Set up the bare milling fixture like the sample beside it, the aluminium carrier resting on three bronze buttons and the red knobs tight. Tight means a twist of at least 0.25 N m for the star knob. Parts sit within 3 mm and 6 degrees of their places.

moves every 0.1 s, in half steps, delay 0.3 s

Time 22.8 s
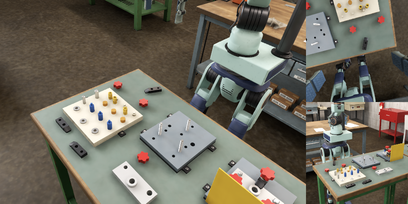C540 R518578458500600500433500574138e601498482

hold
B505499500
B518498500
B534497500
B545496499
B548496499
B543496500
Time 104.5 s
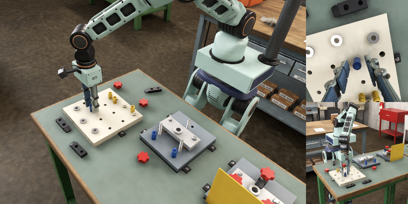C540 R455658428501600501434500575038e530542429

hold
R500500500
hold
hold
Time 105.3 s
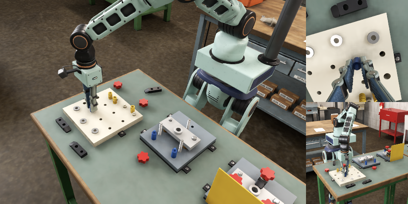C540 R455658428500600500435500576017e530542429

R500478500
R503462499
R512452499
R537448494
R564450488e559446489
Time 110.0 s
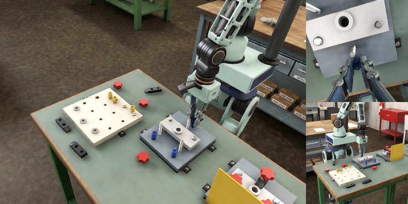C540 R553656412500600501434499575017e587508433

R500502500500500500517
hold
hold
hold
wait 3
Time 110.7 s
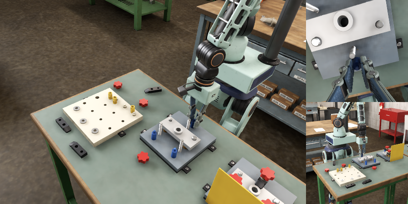C540 R553658412500600501434500575017e586509432

R500500500
hold
hold
R500490500
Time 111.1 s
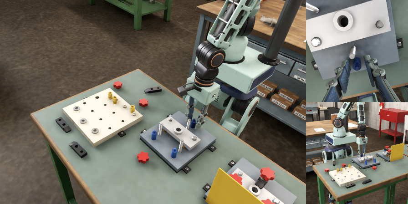C540 R553658412500600501434500575034e586509432

R500478500
R500458500
R500442500500500500503
R492436503
R481444506
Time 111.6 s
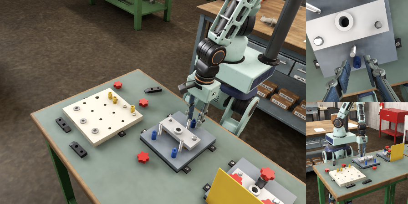C540 R553655412500600501434500575034e587508434

R457464514
R432484520
R411500525
R402512529e459520457
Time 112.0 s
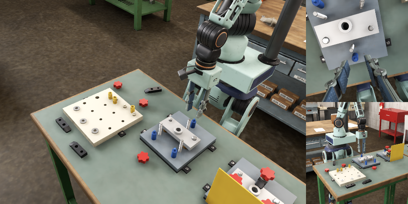C540 R550642412500600500434500575037e591502446

R402520531
R400520530
R400518530
R402518529
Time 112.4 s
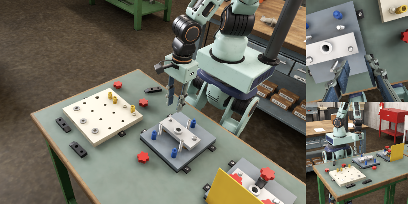C540 R531642418501600500434500575037e583504442

R412518528
R423514524
R437510518
R453508512
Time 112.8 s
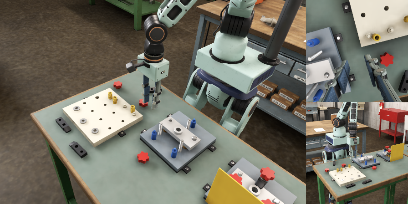C540 R509647425501600501434500575037e569510435

R468506511
R481504506
hold
hold
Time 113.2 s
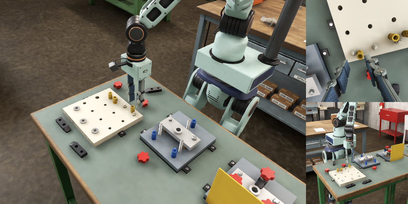C540 R496649429501600501434500575037e557516433

R500500500
hold
R500502500
R500508500
R500516500
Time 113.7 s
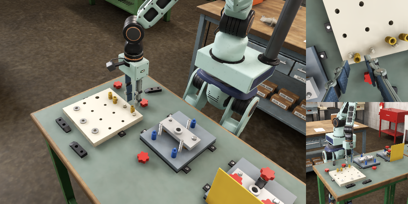C540 R495649429500600500434500575037e557517433

R500524500502502501500
R500528500
R500522500
R500514500e495508493
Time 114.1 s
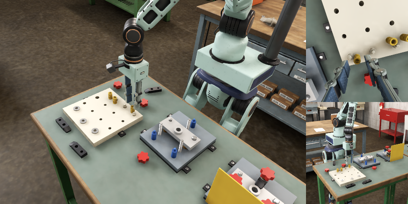C540 R495652429500600501434500575037e556517432

R500506500e498504495
R500502500e501502498
hold
R500500500500500500463
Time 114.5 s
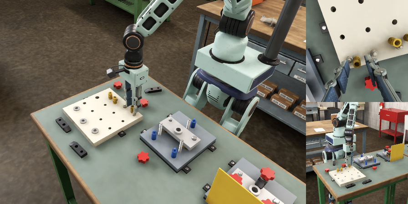C540 R495656429500600501434499576037e553520430

hold
hold
hold
hold
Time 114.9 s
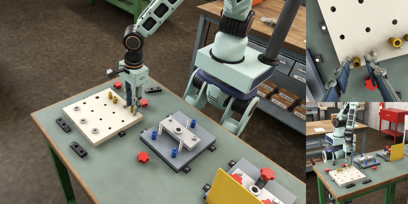C540 R495656429500600501434499576029e554520430

hold
hold
hold
R500492500
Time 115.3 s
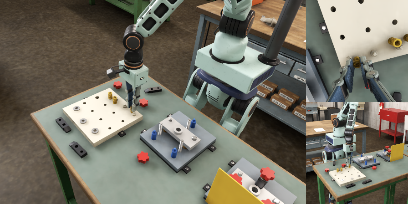C540 R495656429500600501434499576016e554520430

R501480498
R504460496
R509444491
R522434479
R534432463
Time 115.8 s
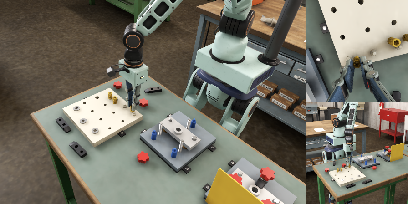C540 R495654429500600501434499576016e555519430

R549442446
R559454436e560478505
R562468430e554486500
R562476430499498497500e546490498
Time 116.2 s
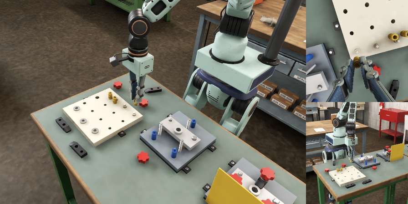C540 R499641424499600501435499576016e565512434

R556488437
R550500445
R536514460
R521524477
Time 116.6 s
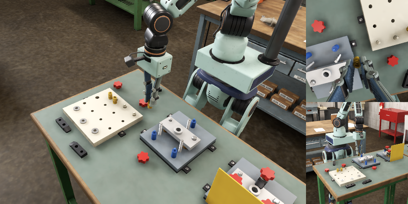C540 R512633410500600501434499575016e577508435

R510524489
R504518497
hold
R500502500
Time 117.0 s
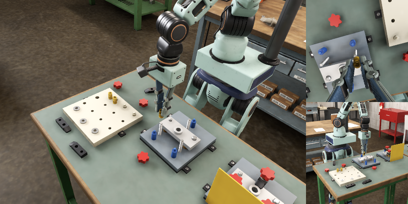C540 R521635401500600501434499575016e581509432

hold
hold
R500508500
R500514500
R500516500
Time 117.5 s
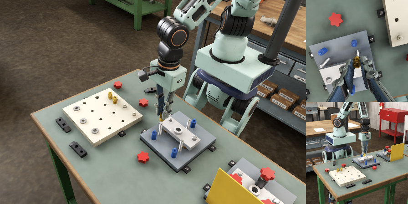C540 R521637400500600501434500575016e580510431

R500514500
R500512500
R500510500
R502506501
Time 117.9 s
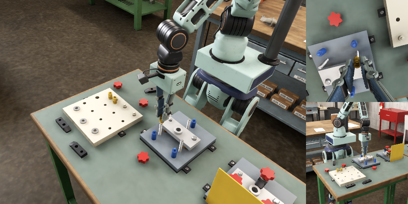C540 R521640400500600501434500575016e579511430

hold
R500500500
hold
hold
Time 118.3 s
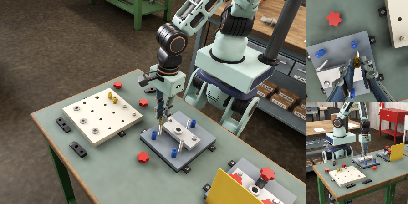C540 R521642400500600501434500575016e579512429

R500506500
R500514500
R500524500
R500532500
R500538500
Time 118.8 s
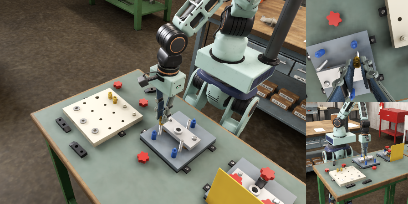C540 R521642400500600501434500575016e578512428

R500538500
R500532500
R500526500
R500520500
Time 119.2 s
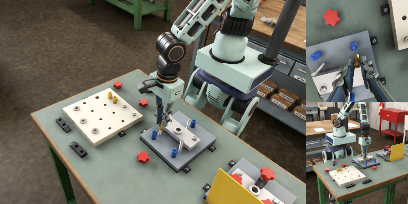C540 R521649400500600501434500575016e576515425

R500512500
hold
hold
hold
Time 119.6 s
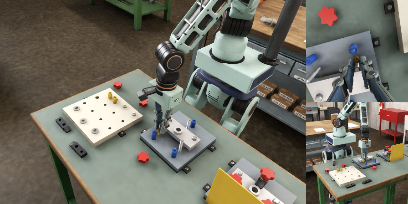C540 R521656400500600501434499575016e573518422

hold
R500500500500500500517
hold
hold
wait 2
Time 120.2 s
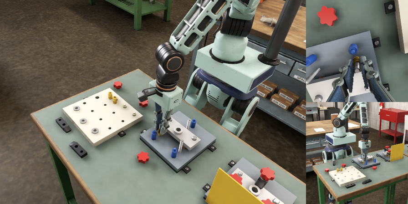C540 R521656400500600501434500575016e573518422

hold
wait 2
R500490500e511498501
R500478500
R500456500
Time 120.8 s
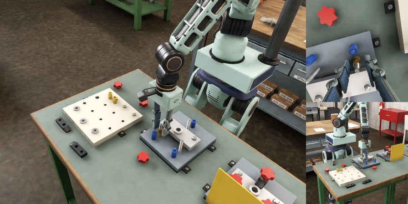C540 R521656400500600501434500575033e573518422

R497442501500500500504
R487444512500496500500
R474456525500490500500
R455474540500480500500
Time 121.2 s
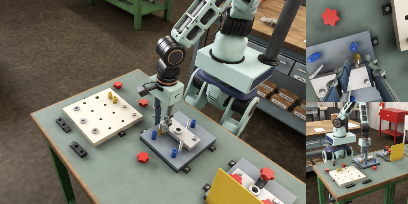C540 R521649400500600501434500575033e576516424

R443492552500470500500
R442506554502466501500
R445510551502464501500
R445512551500462500500e453508508
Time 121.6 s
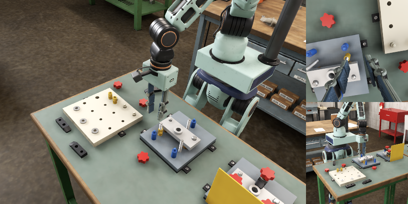C540 R512641408500600500424500565037e572511432

R443514552500462500500e453510508
R445514551500462500500
R445514551500462500500
R445512551499462502500
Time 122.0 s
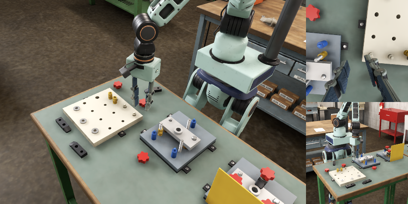C540 R500643420501600501409500541037e562513434

R446512549501464503500
R446512549502468501500
R446514549500472500500
R451512545500480500500
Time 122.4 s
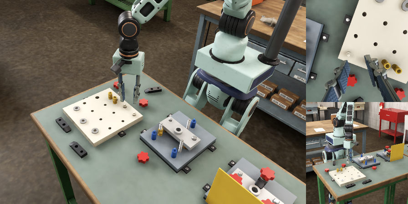C540 R490646429500600500401500517037e554515438

R461508537499490502500
R475506523
R486504515502500501500
R492502507
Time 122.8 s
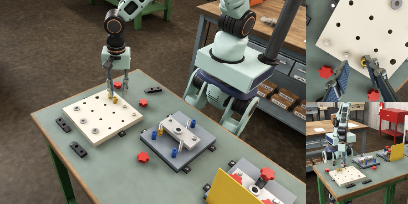C540 R479649439501600501400501498037e544518442

hold
hold
hold
R500506500
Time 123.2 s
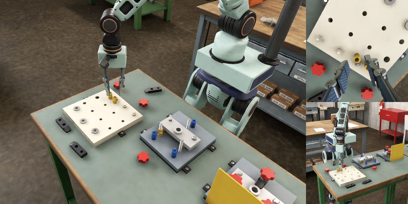C540 R476650442501600501400501498037e541520444

R500512500e496508494
R500524500e491512491
R501532498e486514493
R501534498e485516495
R500528500e487514495
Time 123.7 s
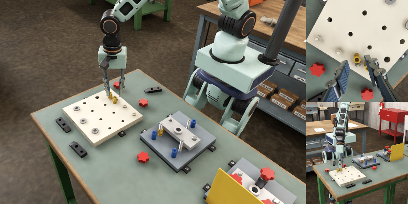C540 R476651442500600501400500498037e540521443

R500518500e490508497
R500512500e494504499
Re498504499
hold
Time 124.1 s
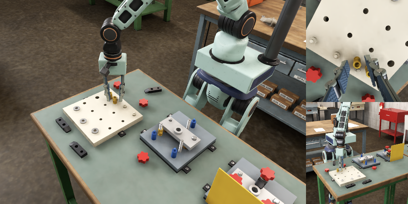C540 R476657442500600501400500498037e537524442

hold
R500500500498500499463
hold
hold
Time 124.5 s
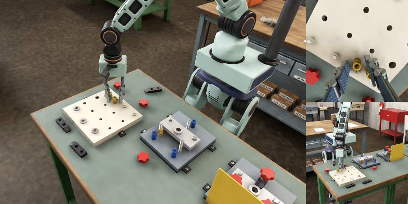C540 R476659442500600501400500498037e536525442

hold
hold
R500500500
hold
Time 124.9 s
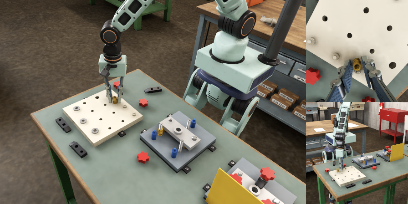C540 R476659442501600500400501498016e536525442

hold
R500488500
R503476499
R513458493500502500500
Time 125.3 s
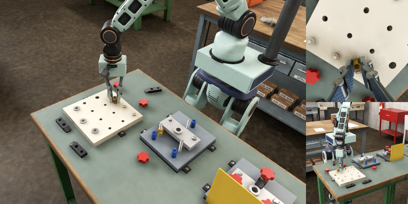C540 R476659442501600500400501498016e536525442

R527446487500504500500
R551442474502510501500
R574450463500520500500
R584462457501528498500e577462489
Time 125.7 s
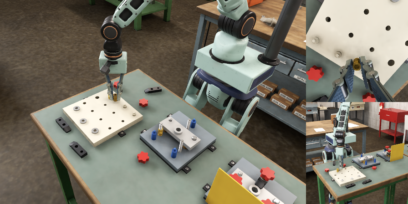C540 R477654442501600500400501498016e539522443

R584474457501534498500e572470487
R584482457501536498500
R586484458501538498500
R587484456499538497500
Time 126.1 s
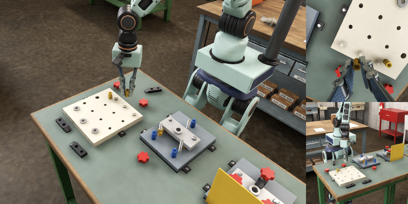C540 R491643434500600500401499512016e555512442

R587484456498538499500
R584484457500538500500
R584484457501538498500
R584484457499538497500
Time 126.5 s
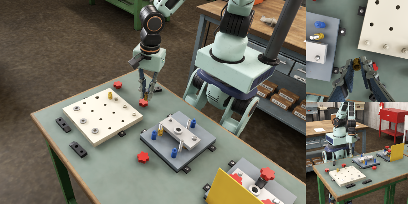C540 R512639424500600500410500543016e573505443

R589486457499536497500e551488519
R583492459501526498500
R574502463501518498500
R557516471
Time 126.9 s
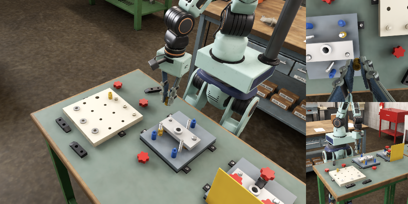C540 R529636415500600501423499564016e582502447

R537526480498504499500
R518526491
R505518498
R500508500
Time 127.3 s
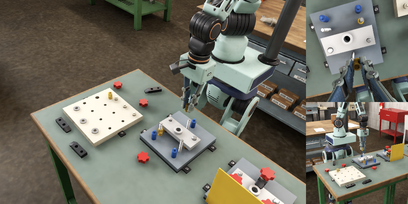C540 R545636408500600501433499574016e589502447

R500504500
hold
hold
R500506500
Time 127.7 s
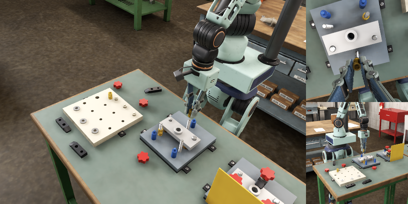C540 R547640406500600500434500575016e589503444

R498512499
R498516499
R500516500
R502514501
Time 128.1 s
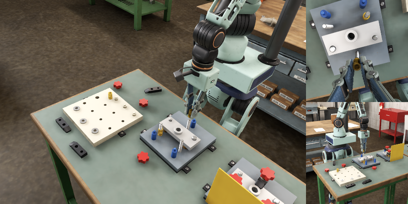C540 R547641406500600501434500575016e589503443

R500510500
hold
hold
hold
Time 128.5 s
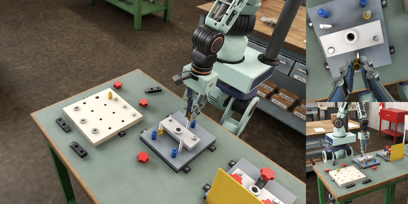C540 R547644406500600501434500575016e588504441

R500506500
R500514500
R500526500
R501532498
R500536500
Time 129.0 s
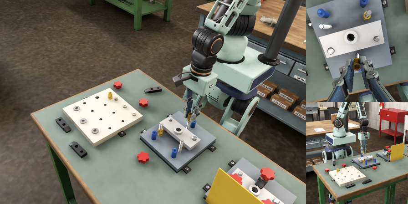C540 R547646406500600500434500575016e588505439

R500538500
R500534500
R500526500
R500518500
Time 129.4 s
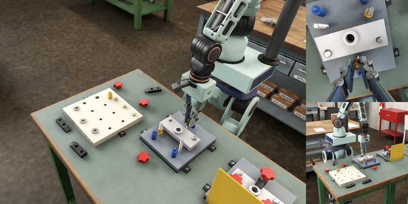C540 R547653406500600501434499575016e585509432

R500512500
hold
hold
R498502499500500500517
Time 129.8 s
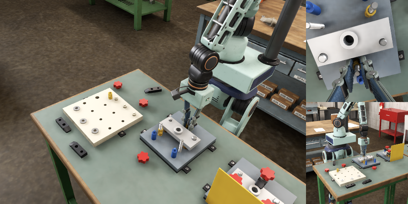C540 R547658406500600501434500575016e583511429

hold
hold
hold
hold
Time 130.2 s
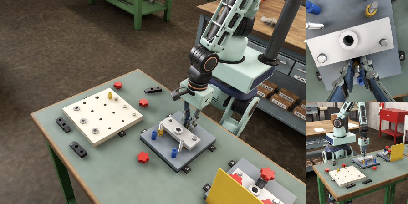C540 R547658406500600500434500575016e582511429

hold
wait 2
R502490501
R502476501
R500454500
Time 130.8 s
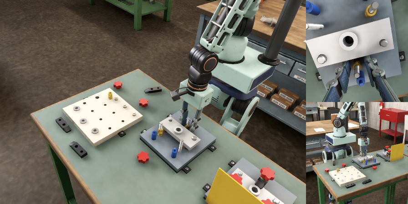C540 R547659406500600500434500575033e582511429

R499438502500500500504
R494434504500502500500e528474547
R484438510503506499500
R461456520503512499500
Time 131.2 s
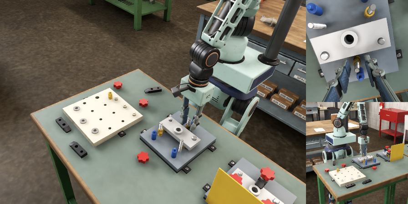C540 R547653406500600500434500575033e585508433

R437478536500518500500
R417496545500526500500
R408508550502532501500
R404514553502536501500
